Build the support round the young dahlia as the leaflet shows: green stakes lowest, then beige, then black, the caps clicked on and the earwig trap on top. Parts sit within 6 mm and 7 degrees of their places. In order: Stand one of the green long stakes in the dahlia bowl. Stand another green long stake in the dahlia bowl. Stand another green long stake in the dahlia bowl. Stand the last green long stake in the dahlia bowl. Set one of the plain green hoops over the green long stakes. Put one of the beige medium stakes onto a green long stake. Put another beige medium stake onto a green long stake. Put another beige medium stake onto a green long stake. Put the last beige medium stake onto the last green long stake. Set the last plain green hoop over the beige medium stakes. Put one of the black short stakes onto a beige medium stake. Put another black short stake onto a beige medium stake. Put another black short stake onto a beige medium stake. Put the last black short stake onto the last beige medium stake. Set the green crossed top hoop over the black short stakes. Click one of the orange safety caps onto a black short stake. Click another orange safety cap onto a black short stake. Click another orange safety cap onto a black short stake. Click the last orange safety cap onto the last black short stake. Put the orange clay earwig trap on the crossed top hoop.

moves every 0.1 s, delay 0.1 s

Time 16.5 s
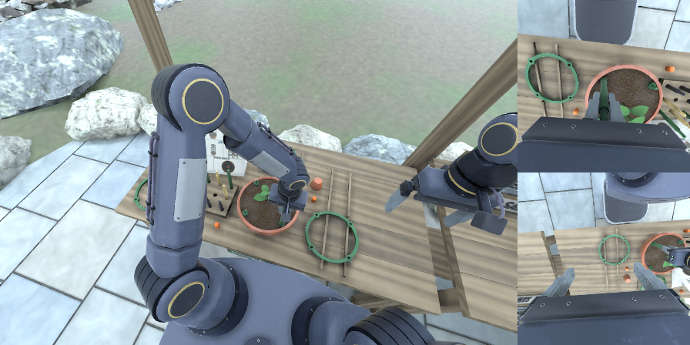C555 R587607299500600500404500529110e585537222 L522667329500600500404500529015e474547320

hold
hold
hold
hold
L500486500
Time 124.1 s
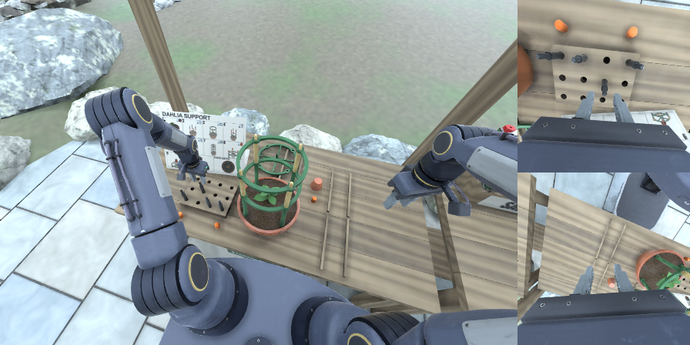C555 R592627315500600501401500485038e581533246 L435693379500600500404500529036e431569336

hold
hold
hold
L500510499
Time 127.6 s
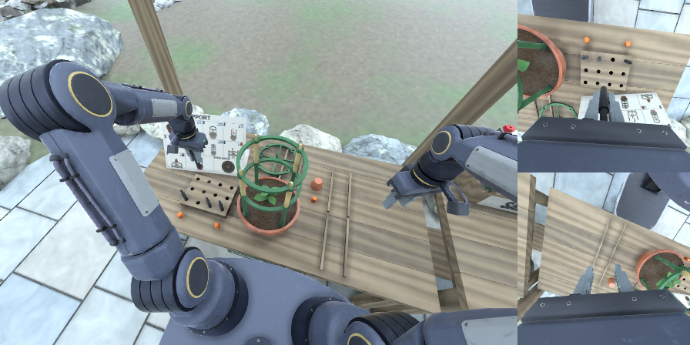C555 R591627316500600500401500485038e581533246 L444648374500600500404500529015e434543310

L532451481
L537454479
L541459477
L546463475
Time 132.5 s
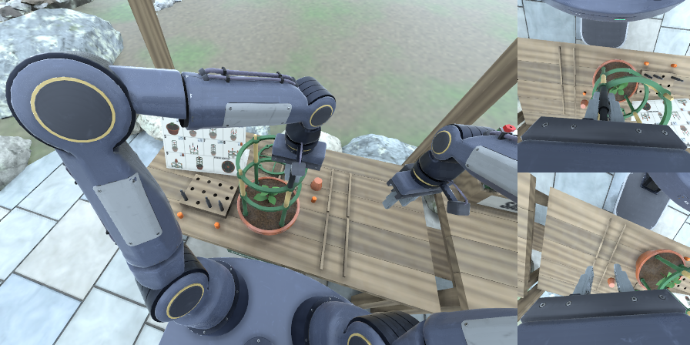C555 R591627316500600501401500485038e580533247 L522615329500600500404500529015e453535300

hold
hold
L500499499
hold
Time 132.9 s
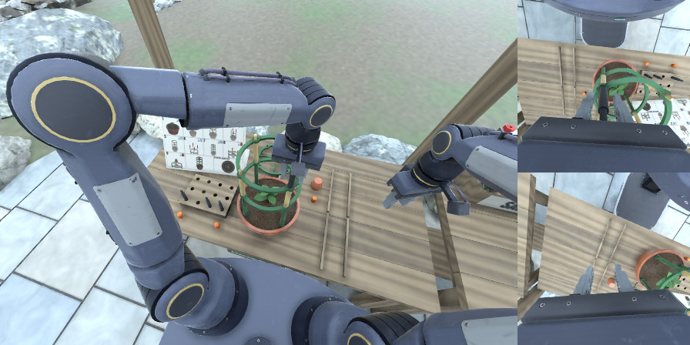C555 R591627316500600501401500485038e580533246 L522615329500600500404500529036e453535301

hold
hold
L499487499
L499471499
L499455499
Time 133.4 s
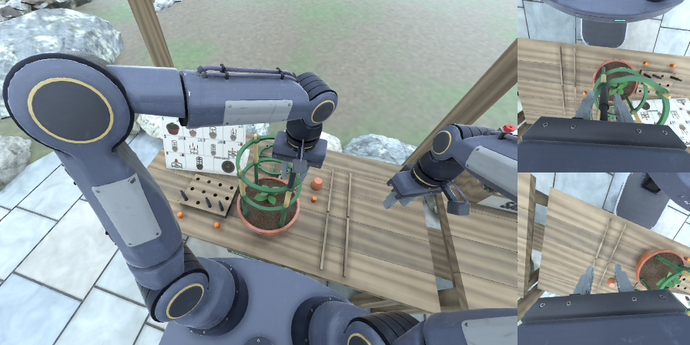C555 R591627316500600501401500485038e580533246 L522613329500600500404500529036e453534300

L497446500
L490451502
L480466506
L466489513
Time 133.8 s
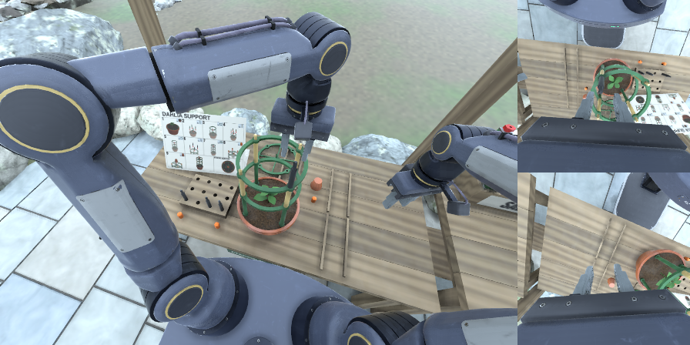C555 R591627316500600501401500485038e580533247 L521593330500600500404500529036e450533296

L455510518
L450524519
L453531518
L454535518
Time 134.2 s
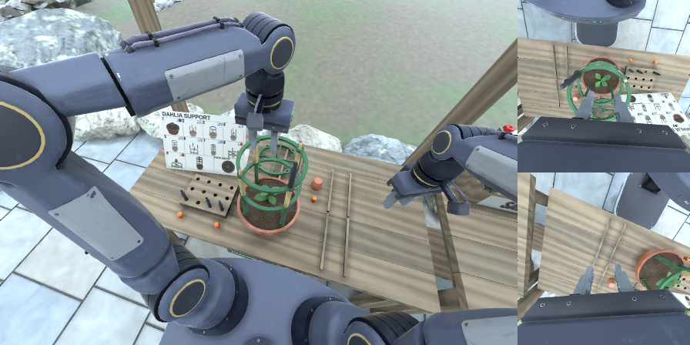C555 R591627316500600501401500485038e580533247 L501597338500600499404500529036e440533291

L454537517
L454537517
L456538517
L458541516
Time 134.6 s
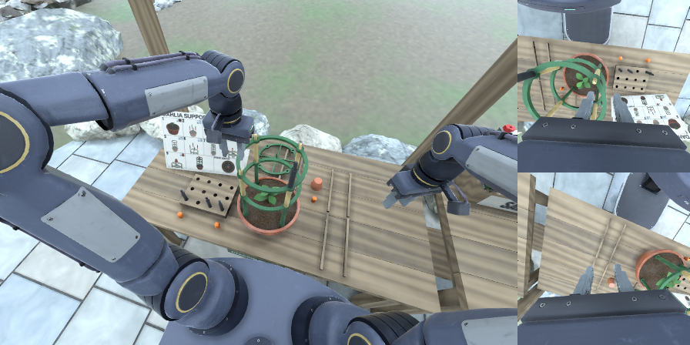C555 R591627316500600501401500485038e580533247 L480613347500600499404500529036e435534287

L462545514
L466549512
L472552511
L479555508
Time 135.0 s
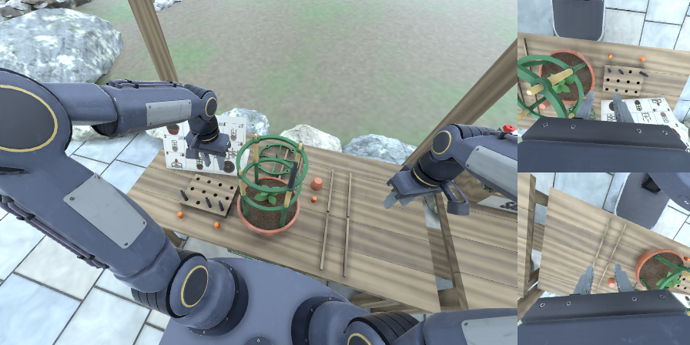C555 R591627316500600501401500485038e580533247 L466632353500600499404500529036e435535292

L485558505
L491561502
L497562501
L500562500
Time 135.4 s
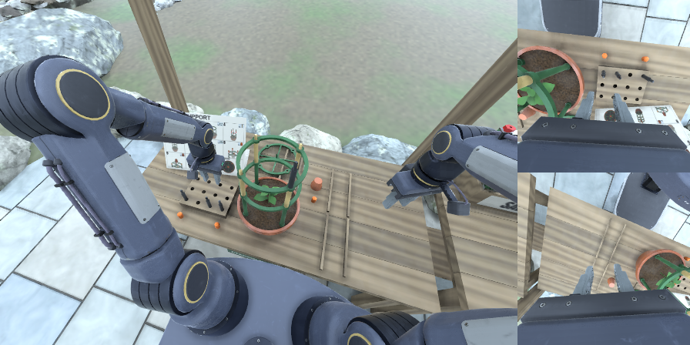C555 R591627316500600501401500485038e581533246 L459661356500600499404500529036e437541308

L501560499
L501554498
L501544499
L501530500
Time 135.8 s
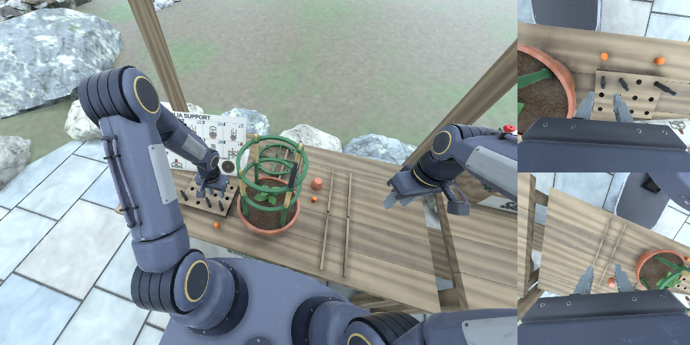C555 R591627316500600501401500485038e580533246 L459686355500600499404500529036e443554327

L500518500
L500507499501500500500
hold
L500499499
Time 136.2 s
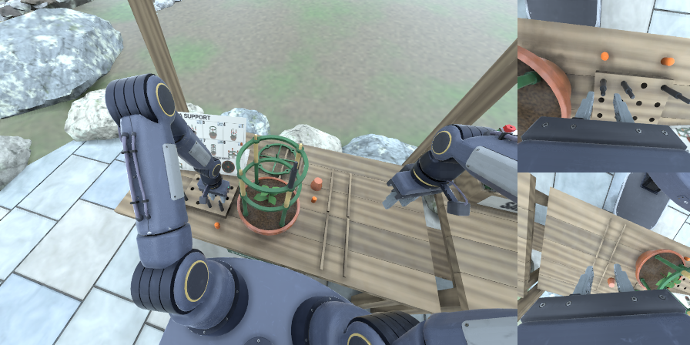C555 R591627316500600501401500485038e580533246 L459693356500600500404500529036e447560334

hold
L500501499
L500510499
L500520499
L501528499
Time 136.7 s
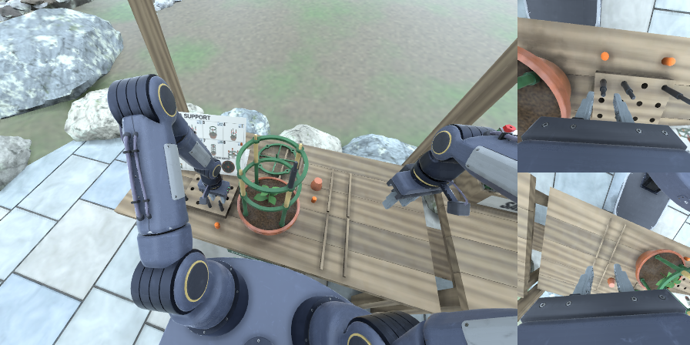C555 R591627316500600501401500485038e580533246 L459695356500600500404500529036e447562336

L501531500
L500526499
L500520499
L500515499
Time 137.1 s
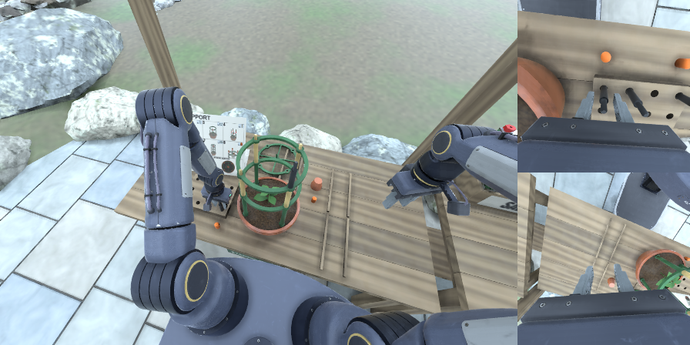C555 R591627316500600501401500485038e580533246 L459708356500600500404500529036e451572343

L500511499
L500506499
hold
hold
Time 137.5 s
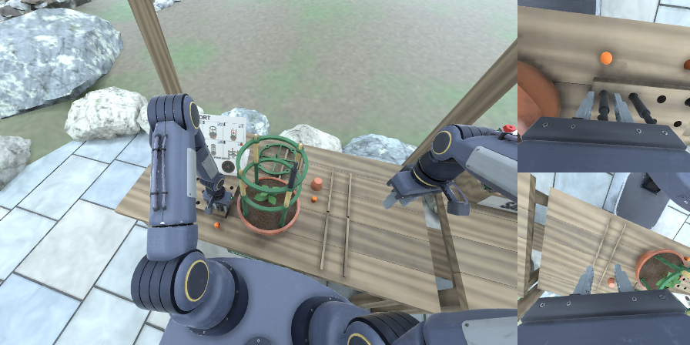C555 R591627316500600501401500485038e580533246 L459713355500600500404500529036e453577346

L500499499500500500464
hold
hold
hold
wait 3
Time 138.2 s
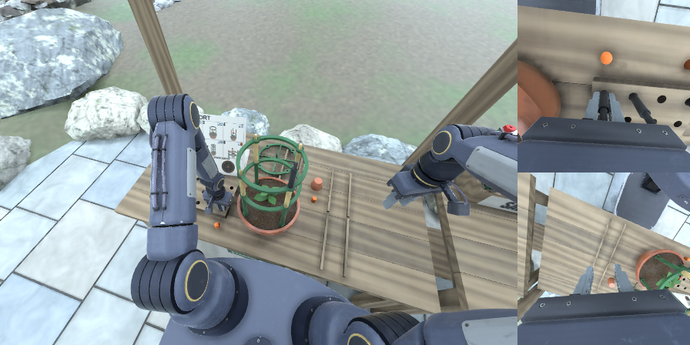C555 R591627316500600501401500485038e580533246 L459713355500600500404500529015e453577346

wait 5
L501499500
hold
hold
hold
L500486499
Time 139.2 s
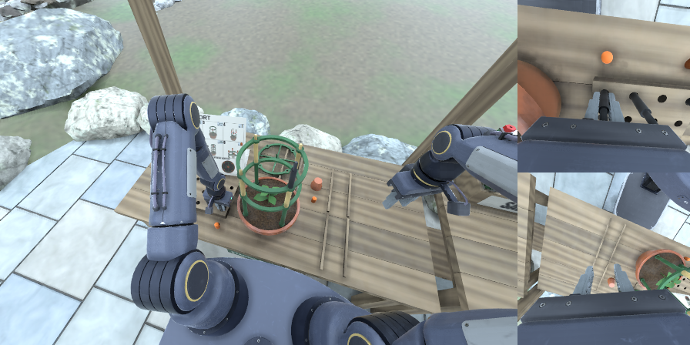C555 R591627316500600501401500485038e580533246 L459713356500600500404500529015e453577346

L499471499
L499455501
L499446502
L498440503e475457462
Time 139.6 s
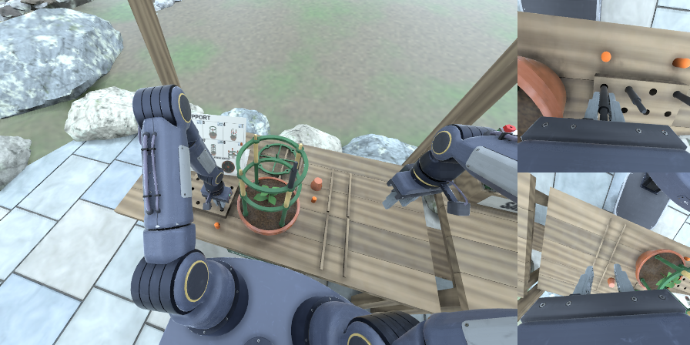C555 R591627316500600501401500485038e580533246 L459702356500600500404500528015e450567340

L498439503
L497438504
L498438504
L499438504
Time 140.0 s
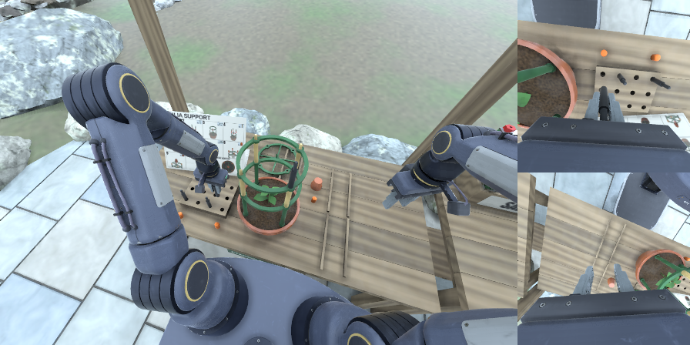C555 R591627316500600500401500485038e581533246 L458675358500600500404500528015e440549322

L499437504
L498440504
L499440505
L501440505
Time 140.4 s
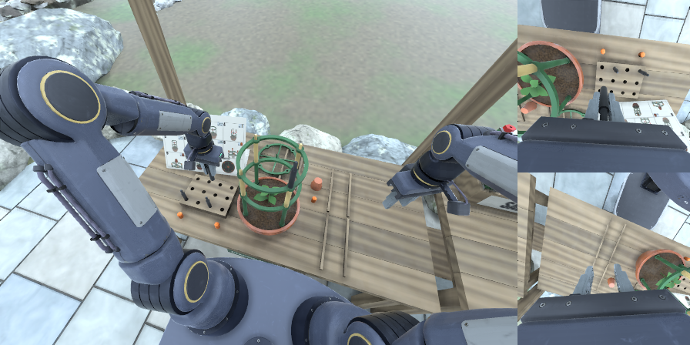C555 R591627316500600500401500485038e580533246 L458651360500600500404500528015e436539303

L506439504
L517443504
L529449504
L542457504
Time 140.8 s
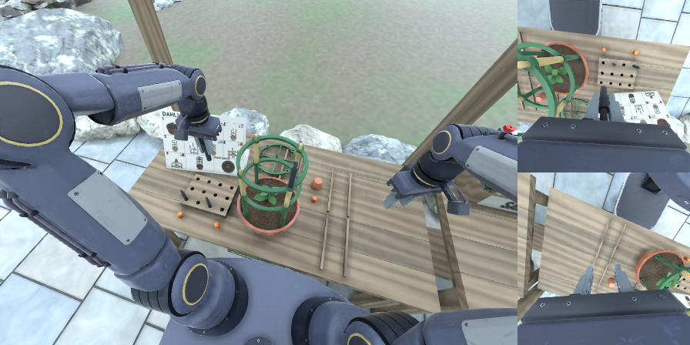C555 R591627316500600501401500485038e581533247 L460624362500600500404500528015e434535293

L551468504
L556479503
L558485502
L559490502
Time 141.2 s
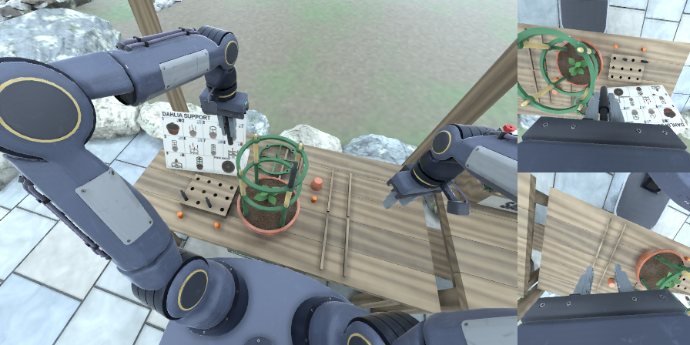C555 R591627316500600501401500485038e580533246 L482607364500600500404500528015e440536299

L560492501
L561493501
L561493501
L558494501
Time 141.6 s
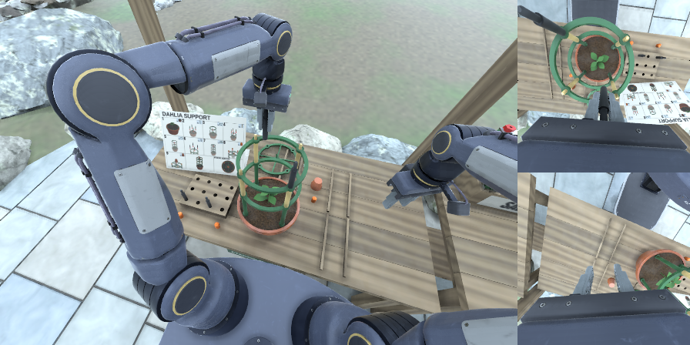C555 R591627316500600501401500485038e580533246 L509603364499600500404500528015e454538309

L552497501
L537505501
L522512500
L508515500
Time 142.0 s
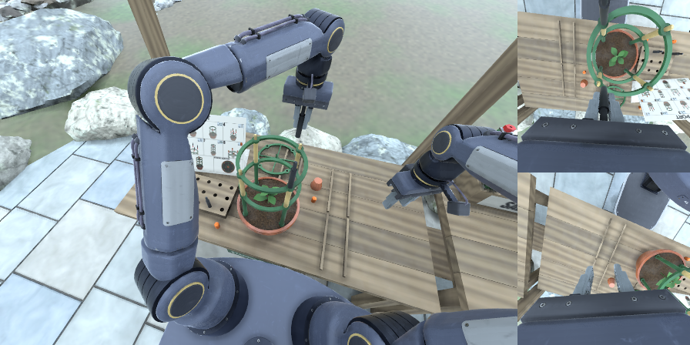C555 R591627316500600501401500485038e580533246 L531602365499600500404499529015e470544316

L501514499
L499507500
L499502499
hold
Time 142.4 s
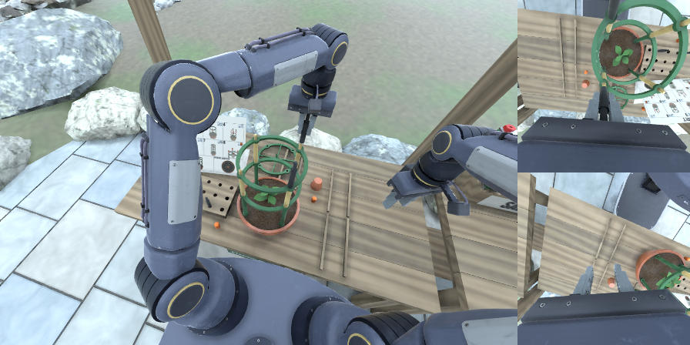C555 R591627316500600501401500485038e580533246 L534608365500600500404500529015e472545317

hold
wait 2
L498499499
hold
hold
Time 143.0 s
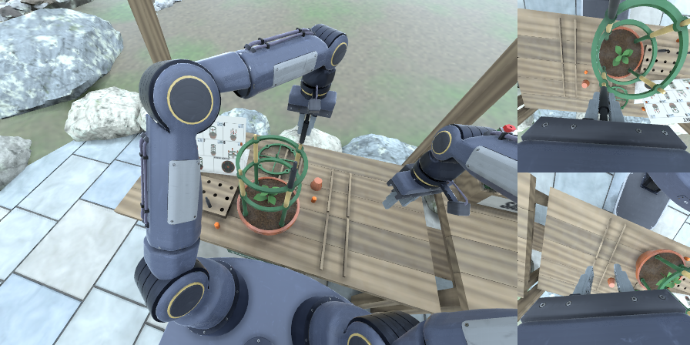C555 R591627316500600501401500485038e580533246 L534608365500600500404500529015e472545317

hold
L499501499
L498503499
L498504499
L498504499
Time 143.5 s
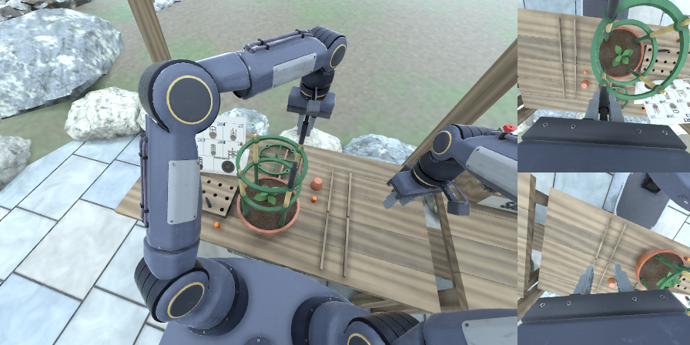C555 R591627316500600501401500485038e580533246 L533609365500600500404500529015e472545317

L498505499
L499505499
L500504499
L499504499
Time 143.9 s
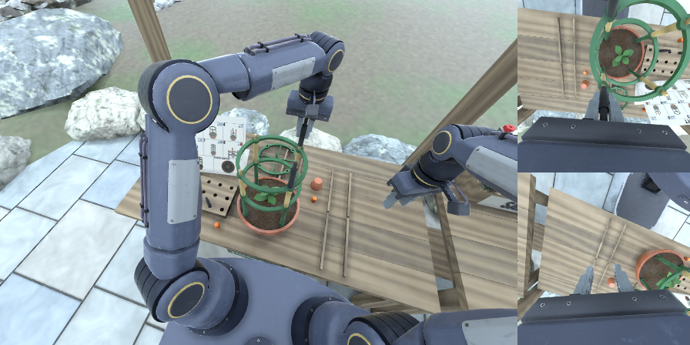C555 R591627316500600501401500485038e580533246 L533611365500600500404500529015e471545317

L499504499
L499505499
L499505499
L499504499
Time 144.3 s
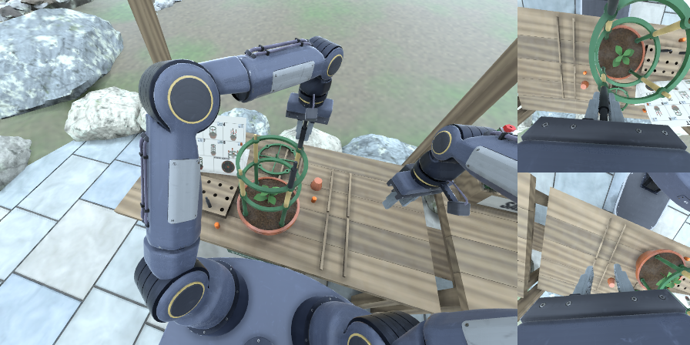C555 R591627316500600501401500485038e580533246 L533614365500600500404500529015e471545318

L499504499
L499503499
hold
hold
L499501500500500500521
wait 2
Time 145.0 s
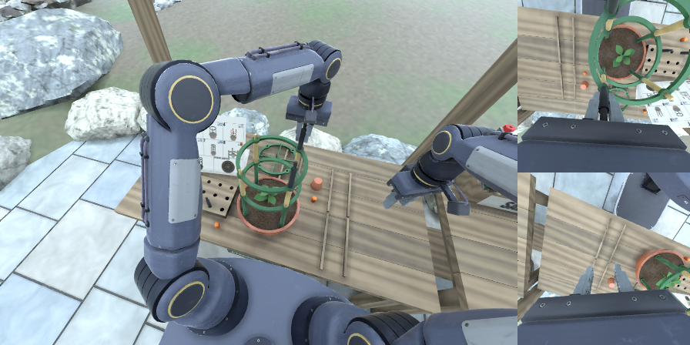C555 R591627316500600501401500485038e580533246 L533615365500600500404500529015e471545318

hold
hold
L499499499
hold
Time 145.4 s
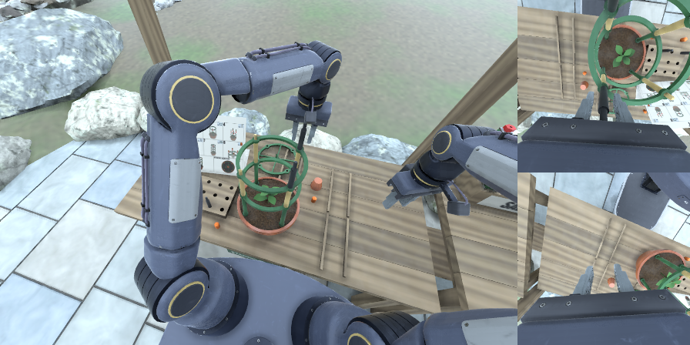C555 R591627316500600501401500485038e580533246 L533616365500600500404500528036e472546318

hold
hold
L499486499
L499472499
L499458499
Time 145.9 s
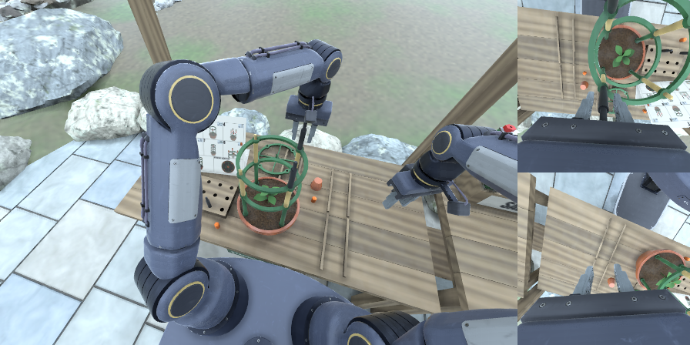C555 R591627316500600501401500485038e580533246 L533615365500600500404500529036e471545318

L498452499
L490460498
L478474497
L463493497
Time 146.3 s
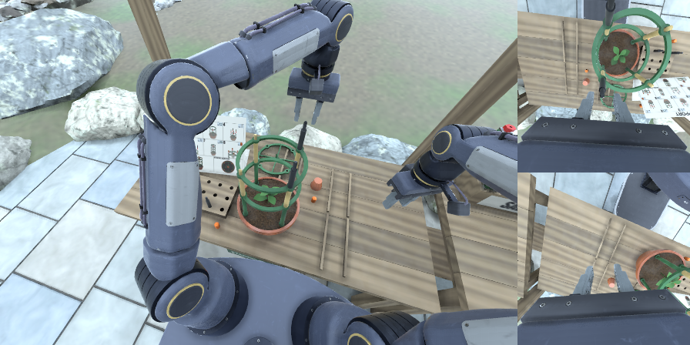C555 R591627316500600501401500485038e580533246 L532597365500600500404500529036e471543315

L451509496
L445519496e457490486
L445523496
L446525496
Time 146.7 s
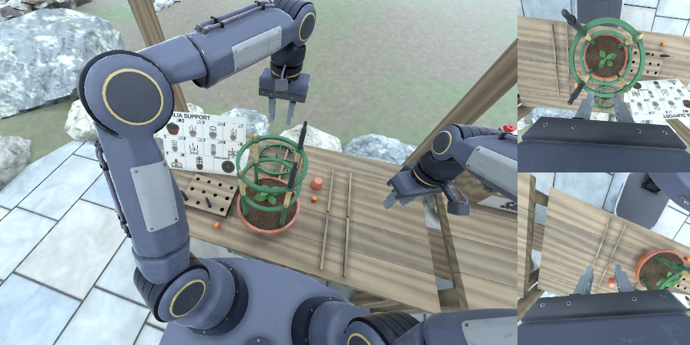C555 R591627316500600501401500485038e580533246 L512597364500600500404500528036e456539309

L447525495
L446527495
L447528496
L449530496
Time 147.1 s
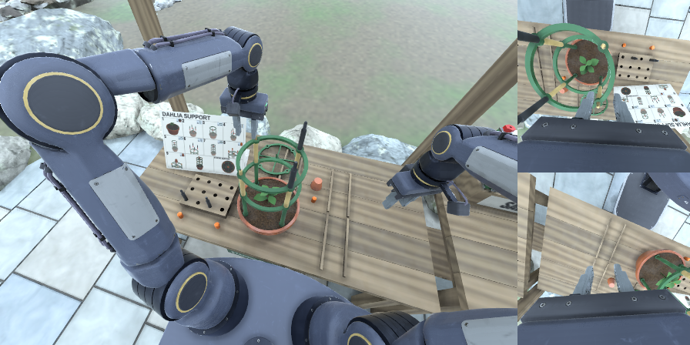C555 R591627316500600501401500485038e580533246 L489609363500600500404500529036e442536301

L451534496
L455539496
L459543497
L463546497
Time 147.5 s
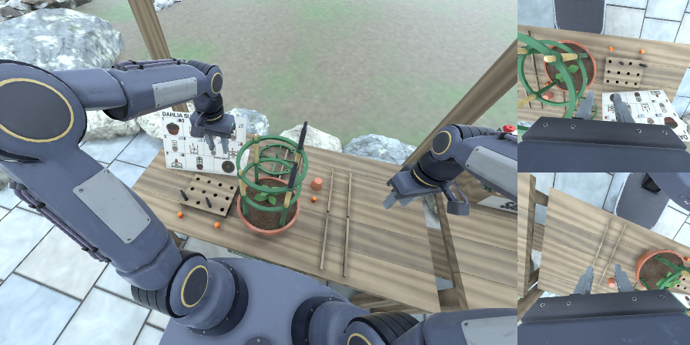C555 R591627316500600501401500485038e580533247 L467625362500600500404500529036e436536297

L467549497
L473551497
L476555497
L481556498
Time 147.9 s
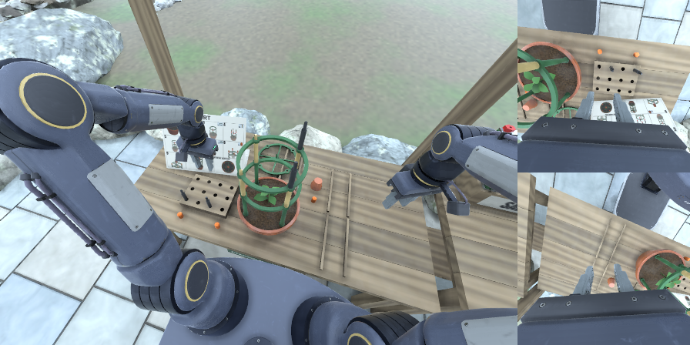C555 R591627316500600501401500485038e581533247 L453647361500600500404500529036e434539303

L486556498
L490558498
L493557499
L496549499
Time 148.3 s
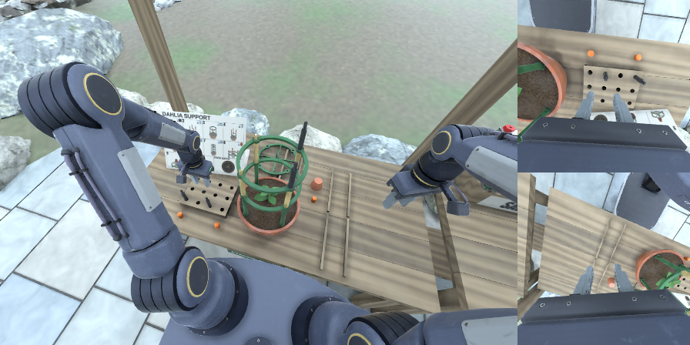C555 R591627316500600501401500485038e581533246 L446673360500600499404500529036e434549319

L498540499
L499527499
L500516499
L500507499
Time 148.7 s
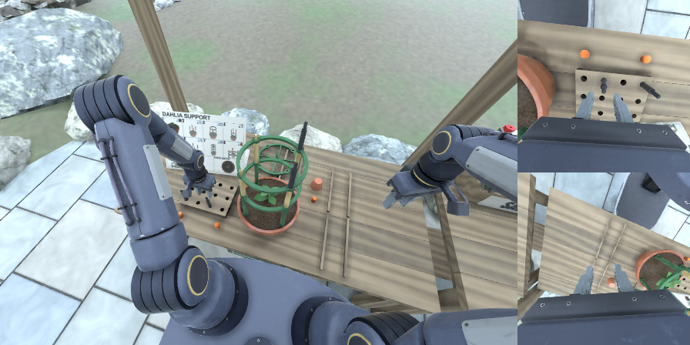C555 R591627316500600501401500485038e581533246 L445690360500600499404500528036e436560331

hold
hold
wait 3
L501499500
hold
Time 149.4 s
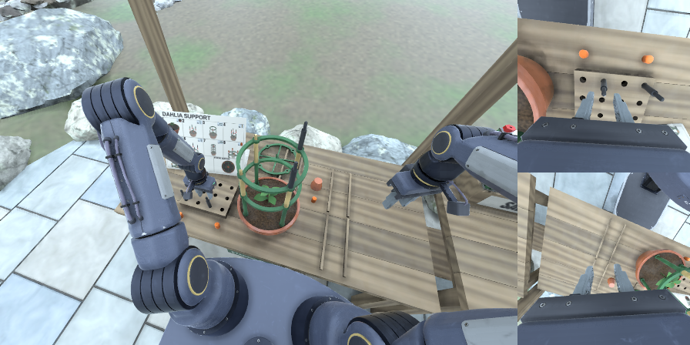C555 R591627316500600501401500485038e581533246 L445693360500600500404500529036e436562333

L501499499
hold
hold
L500510499
